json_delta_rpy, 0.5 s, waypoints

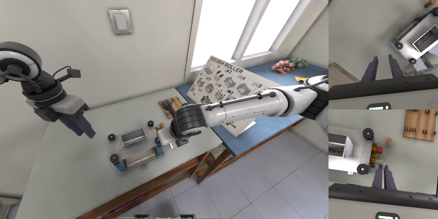R 395 -22 80, 32 15 -94, 41 -91 0, 7. L 370 289 177, 0 0 -100, -19 -98 0, 37. Base. Head 0 46. Camera 151 0 526, 70 0 -72, 0 -100 0

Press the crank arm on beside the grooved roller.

{"right": {"position": {"x": -0.1, "y": 3.5, "z": 0.0}, "rotation": {"roll": -0.2, "pitch": -0.1, "yaw": -0.2}, "grip": 0.00}, "left": {"position": {"x": -1.0, "y": 0.6, "z": 0.2}}, "head": {"pan": -0.1, "tilt": 0.0}}
